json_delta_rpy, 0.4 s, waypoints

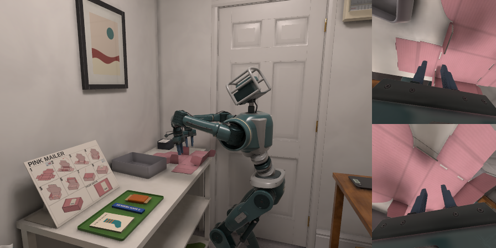R 546 -122 104, -8 -1 -100, -54 -84 5, 35. L 501 71 100, -13 -6 -99, 22 -97 3, 35. Base. Camera -405 1407 574, 53 -83 -17, -84 -54 -1

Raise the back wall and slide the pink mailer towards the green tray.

{"right": {"position": {"x": 10.1, "y": -41.1, "z": 0.2}, "rotation": {"roll": 5.6, "pitch": 7.4, "yaw": 32.8}}, "left": {"position": {"x": 63.3, "y": -1.7, "z": -13.8}, "rotation": {"roll": 0.7, "pitch": 4.9, "yaw": 0.0}}}
